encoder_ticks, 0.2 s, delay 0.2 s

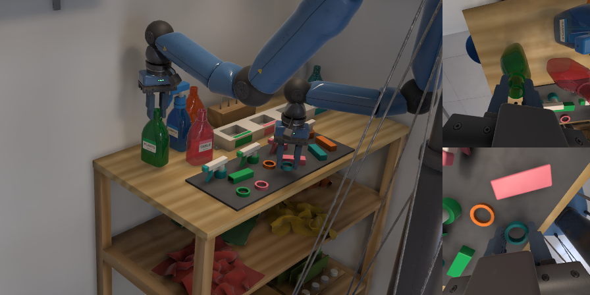R joints -37 -6 98 0 -93 88, 336 -22 41, 0 0 -100, -78 -63 0, 37. L joints 3 29 76 1 -103 -24, 611 239 171, 3 -1 -100, -37 -93 0, 25. Torso joints 787. Base. Camera -515 1230 828, 59 -67 -45, -72 -69 7
1626,1984,3168,2048,992,3049,37,2080,2375,2912,2056,879,1769,25,787,0,0,2048

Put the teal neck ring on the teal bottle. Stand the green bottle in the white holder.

1792,1983,3278,2047,880,2882,33,2062,2205,3270,2080,779,1980,21,788,0,0,2048
